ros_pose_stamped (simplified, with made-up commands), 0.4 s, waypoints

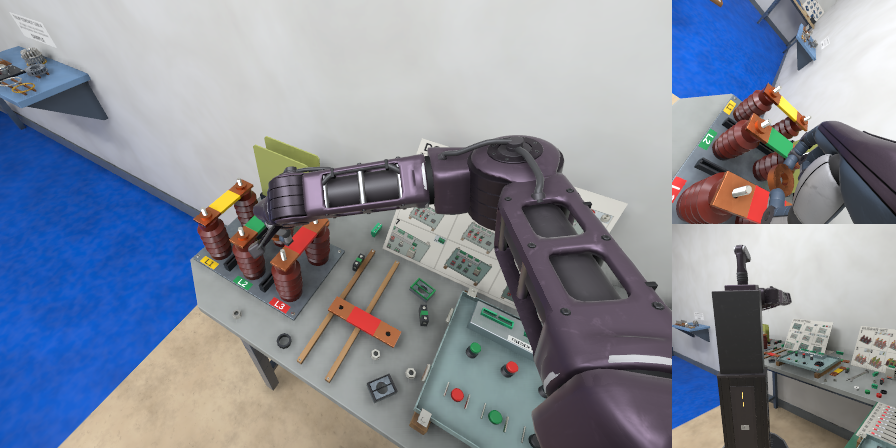R 540 37 228, 10 -14 -99, 82 57 0, 13, tips 14 21 91, 14 55 92, 5 37 53, -9 35 47, -18 35 43. Base. Head -9 49. Camera 129 -12 715, 65 -10 -75, -15 -99 0
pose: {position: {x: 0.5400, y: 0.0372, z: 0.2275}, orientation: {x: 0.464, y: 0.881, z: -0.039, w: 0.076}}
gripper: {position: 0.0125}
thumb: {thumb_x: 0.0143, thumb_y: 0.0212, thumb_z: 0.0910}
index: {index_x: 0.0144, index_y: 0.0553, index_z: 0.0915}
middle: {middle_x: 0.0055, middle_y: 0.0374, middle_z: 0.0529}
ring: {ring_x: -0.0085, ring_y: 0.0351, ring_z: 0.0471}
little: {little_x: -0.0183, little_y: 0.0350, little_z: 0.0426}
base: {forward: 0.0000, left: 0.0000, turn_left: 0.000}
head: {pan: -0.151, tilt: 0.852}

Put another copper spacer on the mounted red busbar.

pose: {position: {x: 0.5439, y: 0.0366, z: 0.1886}, orientation: {x: 0.465, y: 0.881, z: -0.039, w: 0.076}}
gripper: {position: 0.0000}
thumb: {thumb_x: 0.0141, thumb_y: 0.0268, thumb_z: 0.0883}
index: {index_x: 0.0155, index_y: 0.0473, index_z: 0.0883}
middle: {middle_x: 0.0055, middle_y: 0.0369, middle_z: 0.0536}
ring: {ring_x: -0.0086, ring_y: 0.0353, ring_z: 0.0470}
little: {little_x: -0.0180, little_y: 0.0350, little_z: 0.0425}
base: {forward: 0.0001, left: -0.0002, turn_left: 0.000}
